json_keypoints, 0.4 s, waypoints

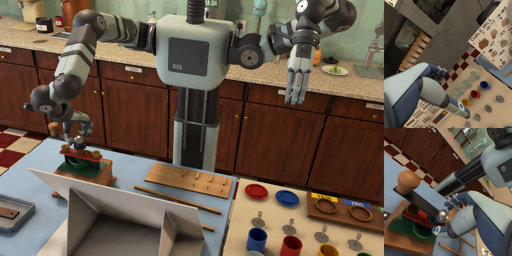R 466 -252 203, -1 -1 -100, -96 29 1, 50, tips 12 8 104, 20 71 105, 6 71 105, -8 34 55. L 438 344 445, 0 0 -100, -100 0 0, 81, tips 13 10 103, 18 -89 104, 3 -89 105, -11 -90 102. Base. Camera 1241 282 776, -84 -19 -51, -25 97 6
{"right": {"points": [467.5, -250.8, 323.4, 500.0, -261.7, 203.2, 432.7, -241.5, 203.7], "thumb": [12.2, 8.0, 104.2], "index": [19.9, 70.7, 105.1], "middle": [5.7, 71.1, 105.4], "ring": [-8.2, 33.6, 55.3]}, "left": {"points": [438.2, 343.7, 564.7, 387.8, 343.6, 444.8, 488.4, 343.6, 444.6], "thumb": [12.6, 10.3, 103.3], "index": [17.7, -89.0, 104.3], "middle": [3.4, -89.5, 105.3], "ring": [-10.6, -90.1, 102.1]}, "base": [0.0, 0.0, 0.000]}

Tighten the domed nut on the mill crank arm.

{"right": {"points": [467.0, -251.3, 363.1, 501.5, -250.5, 242.8, 431.0, -254.3, 243.3], "thumb": [11.9, 8.2, 104.0], "index": [19.9, 71.1, 105.0], "middle": [5.7, 71.9, 105.4], "ring": [-8.2, 33.7, 54.9]}, "left": {"points": [438.1, 342.8, 564.9, 387.7, 342.9, 445.0, 488.3, 342.9, 444.9]}, "base": [0.0, -0.1, 0.000]}
